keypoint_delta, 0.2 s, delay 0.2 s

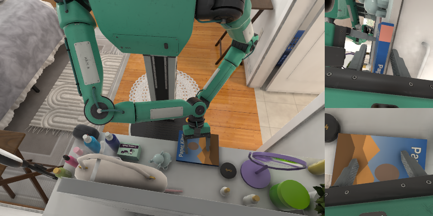R 120 798 286, 6 81 -58, -99 0 -11, 86. L 97 820 360, -36 0 -93, 0 100 0, 48. Camera 831, -4 84 54, 100 5 0

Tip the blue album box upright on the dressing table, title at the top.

R500499501505501504496501502 L500500500500460501500540501
